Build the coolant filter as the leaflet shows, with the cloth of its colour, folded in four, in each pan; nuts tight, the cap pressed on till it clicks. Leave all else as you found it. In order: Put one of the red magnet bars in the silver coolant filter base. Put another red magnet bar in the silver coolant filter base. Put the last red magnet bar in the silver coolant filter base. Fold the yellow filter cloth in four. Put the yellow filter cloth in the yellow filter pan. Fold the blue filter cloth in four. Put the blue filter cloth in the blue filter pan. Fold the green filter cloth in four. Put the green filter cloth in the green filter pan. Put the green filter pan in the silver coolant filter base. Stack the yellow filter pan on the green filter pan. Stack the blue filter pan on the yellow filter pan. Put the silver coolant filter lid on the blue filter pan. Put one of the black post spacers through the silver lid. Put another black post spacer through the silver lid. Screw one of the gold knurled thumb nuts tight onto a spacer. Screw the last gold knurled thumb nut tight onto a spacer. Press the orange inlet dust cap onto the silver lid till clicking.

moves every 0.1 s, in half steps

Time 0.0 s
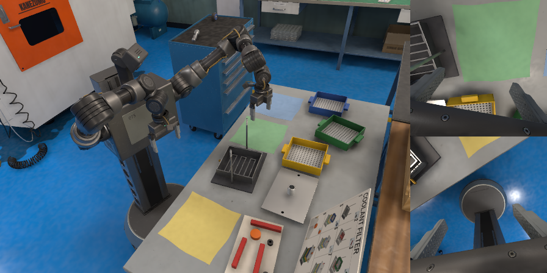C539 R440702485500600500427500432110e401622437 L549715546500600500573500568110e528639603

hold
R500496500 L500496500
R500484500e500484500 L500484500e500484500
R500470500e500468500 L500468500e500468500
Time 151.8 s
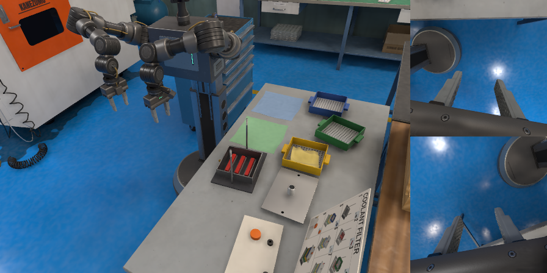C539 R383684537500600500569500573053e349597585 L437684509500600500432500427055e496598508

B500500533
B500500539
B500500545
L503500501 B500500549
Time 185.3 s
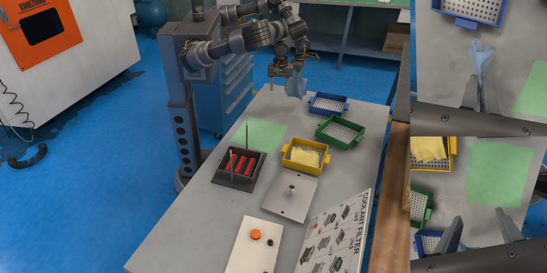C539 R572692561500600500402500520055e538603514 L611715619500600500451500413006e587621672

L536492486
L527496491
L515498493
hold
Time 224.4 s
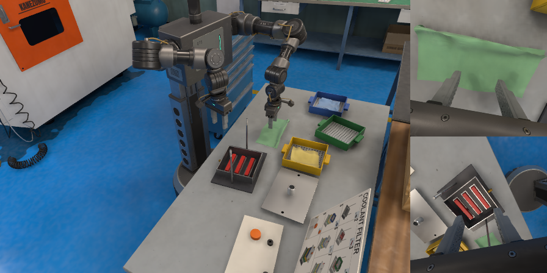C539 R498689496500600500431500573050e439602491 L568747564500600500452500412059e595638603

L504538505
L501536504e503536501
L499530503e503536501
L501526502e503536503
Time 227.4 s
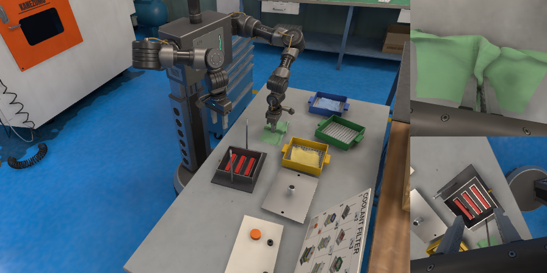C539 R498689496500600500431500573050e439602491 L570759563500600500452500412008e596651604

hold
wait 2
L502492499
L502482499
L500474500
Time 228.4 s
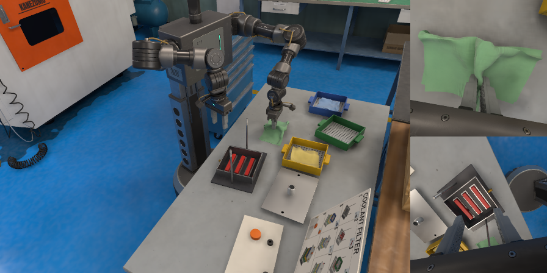C539 R498689496500600500431500573050e439602491 L570752563500600500452500412008e597645605

L500480500
L500486500
hold
hold
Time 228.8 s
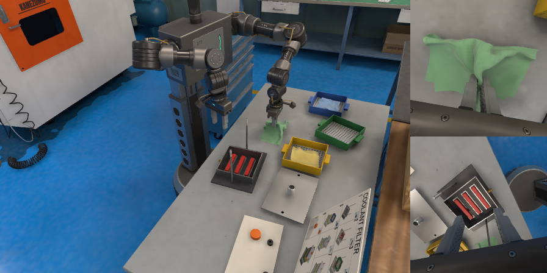C539 R498689496500600500431500573050e439602491 L570749563500600500452500412008e597643605

hold
L500510500
L498518501
L498518501
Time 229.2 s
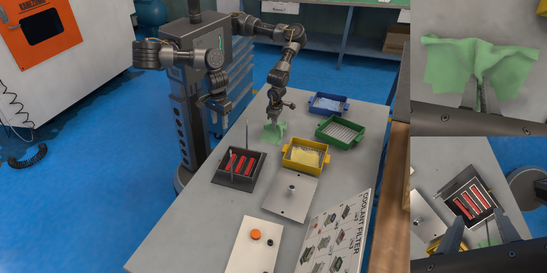C539 R498689496500600500431500573050e439602491 L570751563500600500452500412008e597645605

L500514500500500500505
L500508500
L500504500500500500513
hold
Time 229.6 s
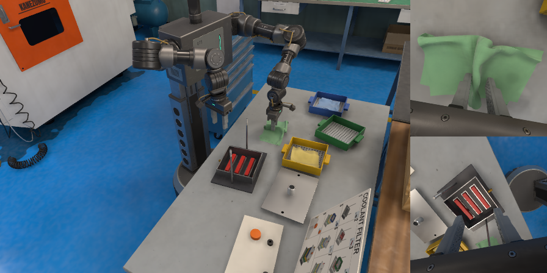C539 R498689496500600500431500573050e439602491 L570753563500600500452500412024e597646605

L500502500500500500518
hold
hold
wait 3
L497508503
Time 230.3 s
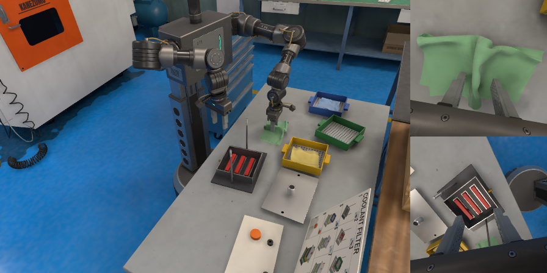C539 R498689496500600500431500573050e439602491 L570753563500600500452500412042e597647604

L495516504
L495518504
L499516503
L498514501
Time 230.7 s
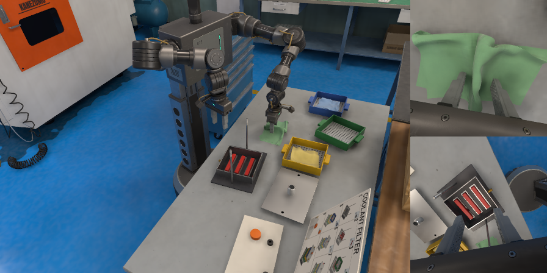C539 R498689496500600500431500573050e439602491 L570756564500600500452500412042e596649604

L498512501
L500510500
L500510500
L500506500
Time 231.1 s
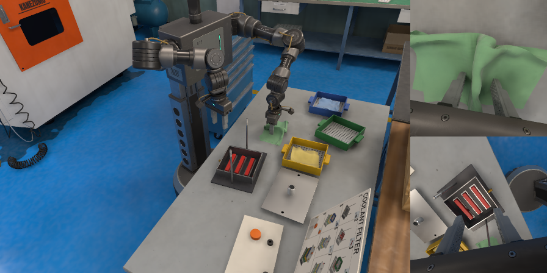C539 R498689496500600500431500573050e439602491 L570758564500600500452500412042e596651604

hold
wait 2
L501502502500500500495
L499502503500500500490
hold
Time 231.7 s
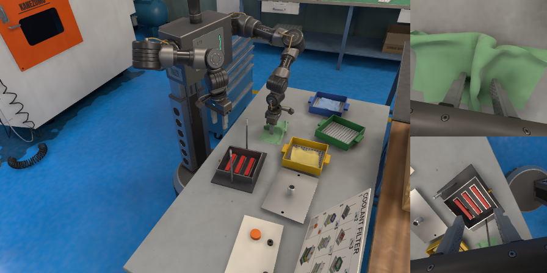C539 R498689496500600500431500573050e439602491 L569759564500600500452500412033e596651604

L497502503500500500490
L496502501500500500495
L498502501500500500492
L498502501
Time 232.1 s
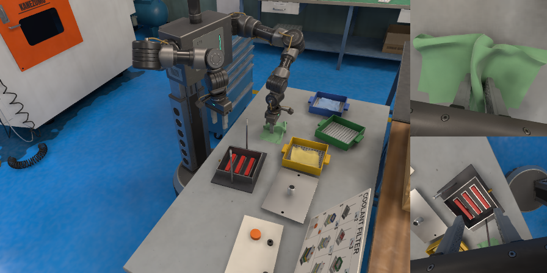C539 R498689496500600500431500573050e439602491 L569759564500600500452500412022e596651604

L499502503500500500495
L497502503
L497502503500500500495
L497502503
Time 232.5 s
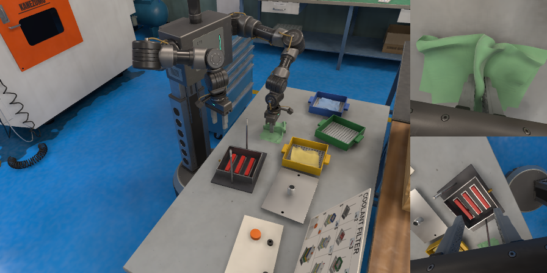C539 R498689496500600500431500573050e439602491 L569759564500600500452500412013e596651604

L497502503500500500494
L497502503501500502494
hold
hold
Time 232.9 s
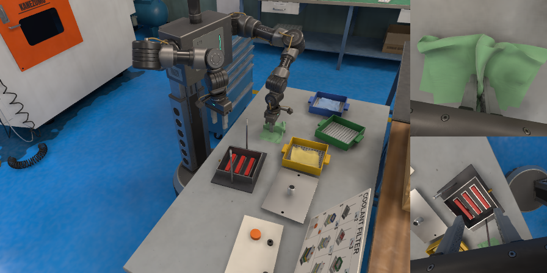C539 R498689496500600500431500573050e439602491 L568759565500600500452500412007e596651604

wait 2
L498492501
L498482501
L500474500e502474499
L500474500
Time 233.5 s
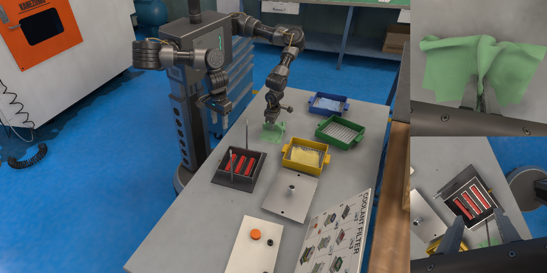C539 R498689496500600500431500573050e439603491 L568756565500600500452500412007e596649604

L500474500
L500476500
L500476500
L500478500
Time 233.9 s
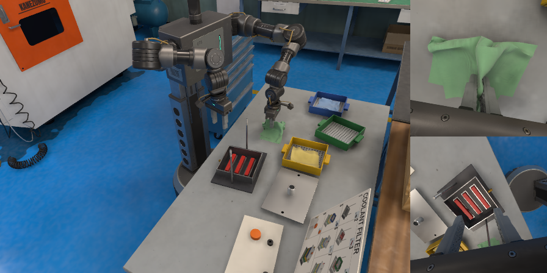C539 R498689496500600500431500573050e439603491 L568751565500600500452500412007e597645605

L501486502
hold
L500500500
hold
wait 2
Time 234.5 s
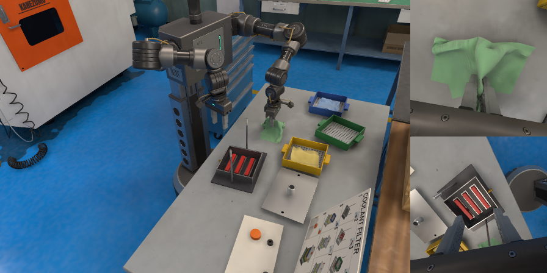C539 R498689496500600500431500573050e439603491 L568749565500600500452500412007e597643605

L500508500
L500514500500500500505
hold
L500504500499500498519
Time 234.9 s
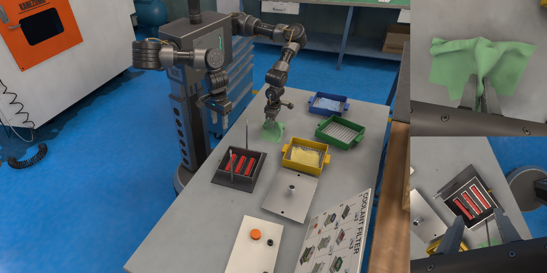C539 R498689496500600500431500573050e439603491 L568751565500600500452500412016e597645605

hold
hold
hold
L500500500501500502524
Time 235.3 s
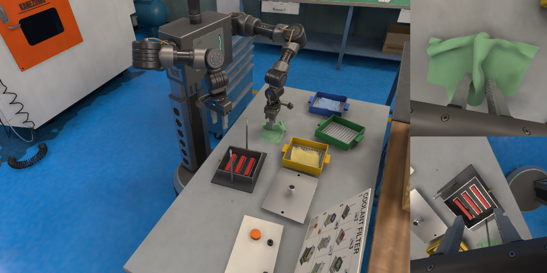C539 R498689496500600500431500573050e439603491 L568751565500600500452500412026e597645604

hold
L500500500500500500500
hold
hold
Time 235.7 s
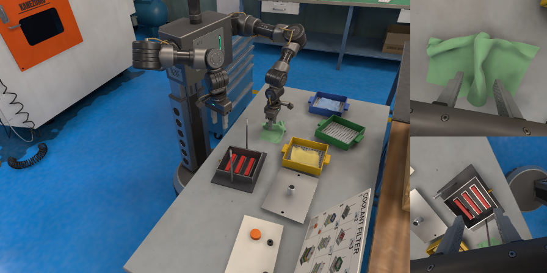C539 R498689496500600500431500573050e439603491 L568751565500600500452500412050e597645605

hold
R514500510 L500486500
R530500520500496500500 L500474500
R542500526500494500500 L500464500
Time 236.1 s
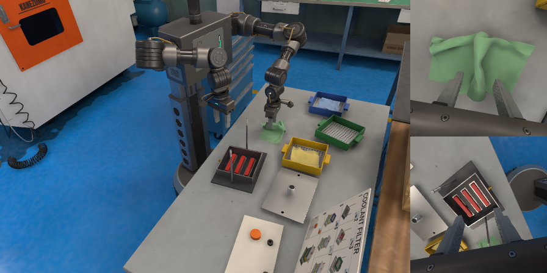C539 R502689498500600500430500572050e442602492 L568748564500600500452500412050e597643605

R549498528500494500500 L501460502
R550500530500494500500e555490514 L501458502
R548500533500492500500 L500458500
R548500533500492500500 L500462500
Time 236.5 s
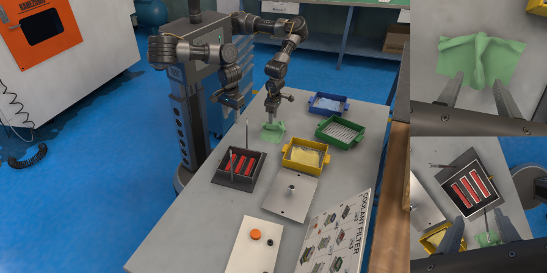C539 R511689504500600500427500569050e453601494 L568740565500600500452500412050e598637606

R548500533502494499500 L500468500
R550500537500494500500 L500480500
R549500541500492500500 L501490502500498500500
R556500551500490500500 L504496507500488500500
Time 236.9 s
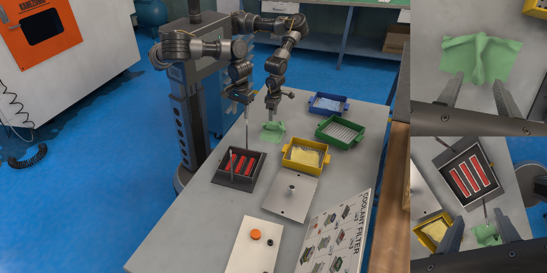C539 R522689513500600500423500564050e464600498 L568735565500600500453500412050e598633607

R566500561500490500500 L506498511500480500500
R564502561500490500500 L509500516500470500500e507500510
R560504556500490500500 L511502520500464500500
R551504549499492498500e553498535 L511500520500462500500
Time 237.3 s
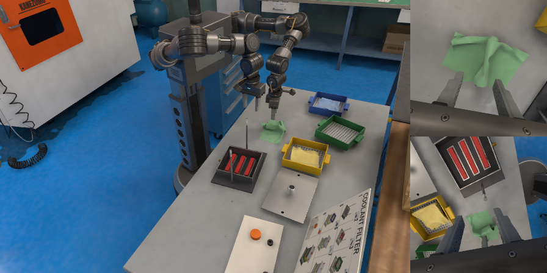C539 R536690525499600500419500558050e479601505 L570735568500600500474500404050e600634610

R545504542499492498500 L508500518500464500500
R539504536502494499500 L510500518500464500500
R536504533502494499500 L510502518500462500500
R533504531500494500500 L510502518500462500500
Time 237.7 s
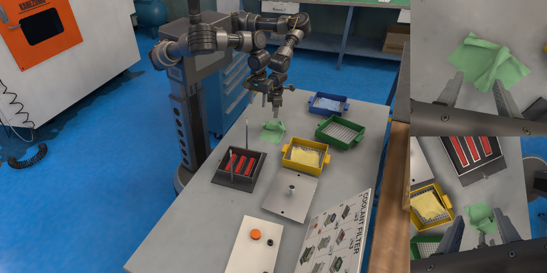C539 R543691532500600500417500555050e487601511 L572735571500600500497500400050e603635614

R533506529 L508502518500462500500
R530506528500496500500 L511500520500462500500
R528506527499494498500 L511500520500462500500
R525506526 L510500518500464500500
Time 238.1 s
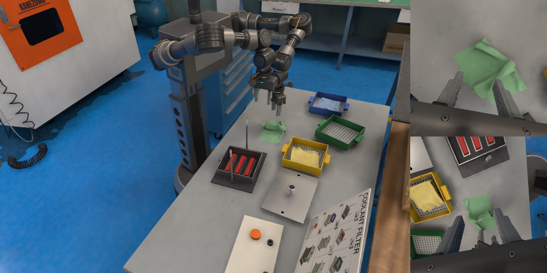C539 R549692538500600500415500552050e494602517 L574736575500600500525500403050e606637618

R524506524500496500500 L509500516500464500500e509500516
R524506522 L509500516503462501500e509500514
R521510520500496500500 L510502518503462501500e509504516
R521510519 L507502517500462500500e509504516
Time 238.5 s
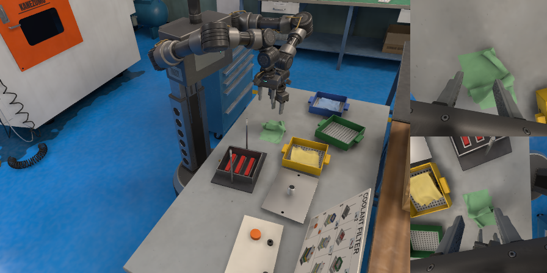C539 R555694543500600500413500550050e499604521 L576736579500600500553501415050e608637621

R519512519500496500500 L507502517500464500500
R516516516 L509502514500462500500
R511528513 L507506515500462500500
R509556508 L506514511500466500500
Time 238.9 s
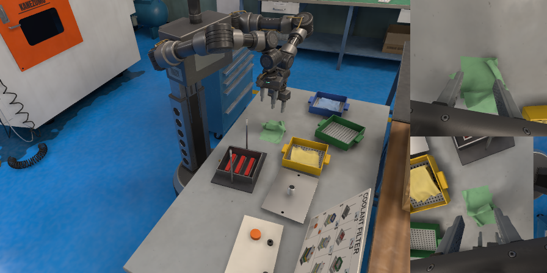C539 R557697546500600500413500548050e503607524 L578737582500600500572500430050e610639625

R506588506500500500497 L504522507500472500497
R503606503 L504526505500478500500
R503610503 L501528504500484500500
R501612502 L501528504500486500500
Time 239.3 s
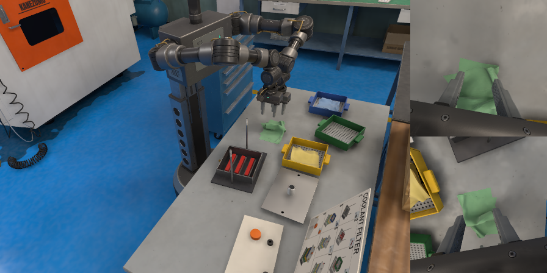C539 R559720547499600500412499548047e509621524 L578742583500600500583500444047e611643626

R501608504 L501528504500488500500
R499604503 L501528502500490500500
R499594503 L500524500500494500500
R500580500499500498497 L500520500500496500497
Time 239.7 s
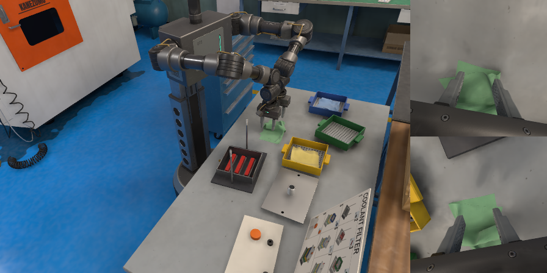C539 R559742548499600500412499548047e512637524 L579748584499600500586501450047e611648626

R500564500499500498497 L500516500500496500500
R498546501 L498512501
R498528501 L498506501500498500500
R500514500
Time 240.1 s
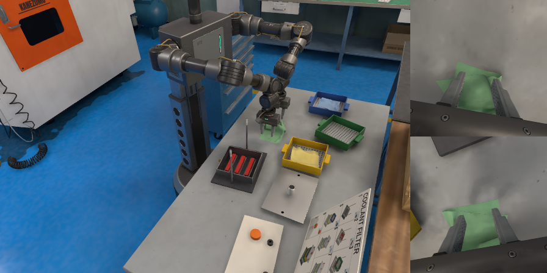C539 R558750547500600500412500548044e513645525 L579750584499600500587501451044e611650626

L500500500
hold
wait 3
R501512502 L500514500
R501526502 L499526498
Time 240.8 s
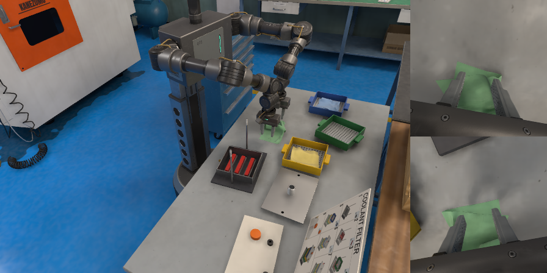C539 R559751547500600500412500548044e513646526 L579750584499600500587501451044e610651626

R501530502e501532502 L497530499e493518492
R502524499e497530499 L500524500e494514494
R500520500 L500520500e497510497
R498514501 L498514501
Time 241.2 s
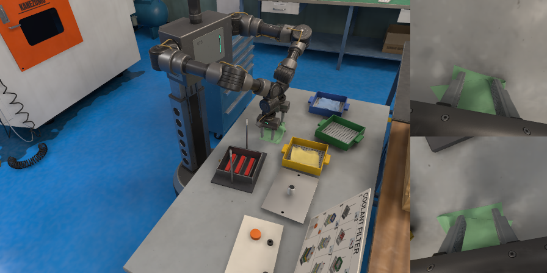C539 R559757548500600500412500548044e514651526 L578757584499600500587501451044e610654624

R499510503 L500510500
R500508500 L501508502
R499508496 L501506502
R498506494 L502504506
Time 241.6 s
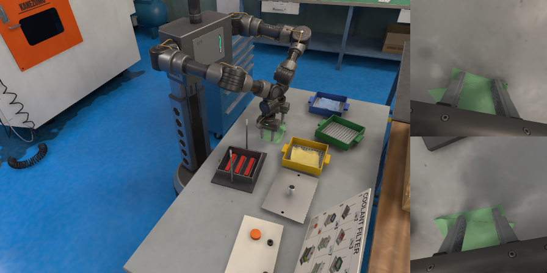C539 R559759548500600500412500548044e514653527 L579758584500600500587501451044e609656624

R495502491 L504502507
R493502490 L506502511
R492502488 L506500513
R492502488 L506500513
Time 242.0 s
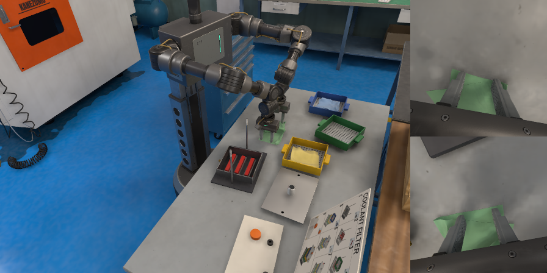C539 R558759546500600500412500548044e513653525 L580759586499600500587501451044e610656627

R494502487 L508500512
R493502485 L508500512
R491502486 L506500513
R491502486 L506500511
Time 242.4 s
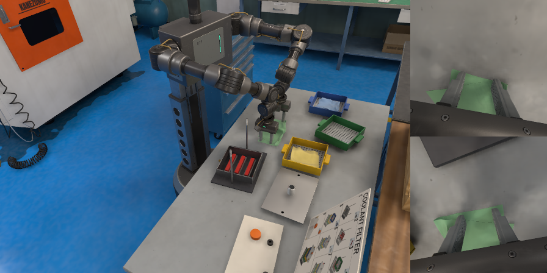C539 R556759543500600500412500548044e511652523 L581759589500600500587500451044e612656629

R492502488 L506500511
R492502488 L507500510
L504500507
L501500504
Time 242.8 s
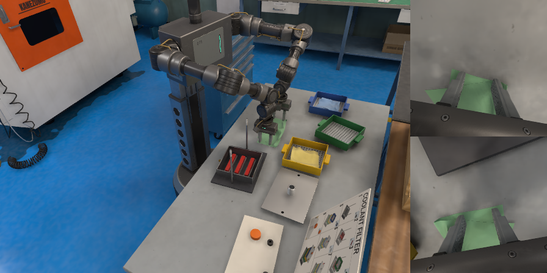C539 R555759541500600500412500548044e510652521 L582759591500600500587500451044e613655631

R499502498
hold
hold
L500490500
L497480499500500500497
